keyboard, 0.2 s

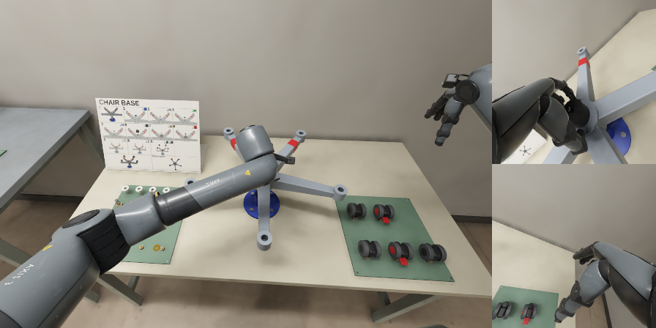R 490 340 463, 1 100 0, 41 0 91, 96, tips 17 -13 122, 29 106 123, 6 107 125, -18 107 121. L 56 518 484, 0 100 2, -20 2 -98, 39, tips 17 -8 115, 27 -84 117, 6 -44 74, -13 -40 66. Base. Head -10 46. Camera 711, 0 72 70, 100 0 0

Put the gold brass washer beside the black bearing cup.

L> r11
